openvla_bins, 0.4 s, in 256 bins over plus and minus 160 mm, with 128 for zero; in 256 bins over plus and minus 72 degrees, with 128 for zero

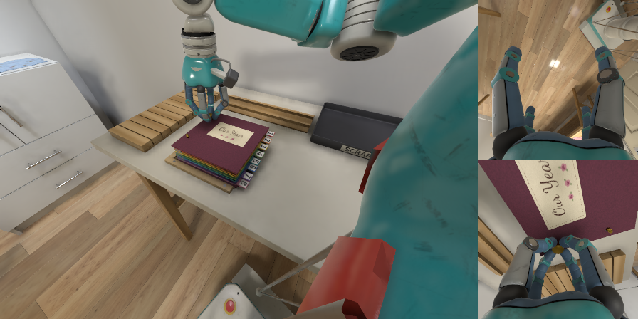R -72 -108 388, -2 69 72, -100 -6 3, 13, tips 0 -12 122, 11 0 123, 0 14 122, -15 0 122. L -519 91 -226, 0 70 71, 71 -50 50, 126, tips 0 73 123, 73 0 123, 0 -73 123, -73 0 123. Base. Head -45 46. Camera 248, 0 -70 -72

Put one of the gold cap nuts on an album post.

127 128 128 128 191 194 0 128 128 128 128 128 128 128 128 128 128 128 128 128 128 128 128 128 128 255 128 128 128 128 128 128 128 128 128 128 128 128 128 128 128 128 128
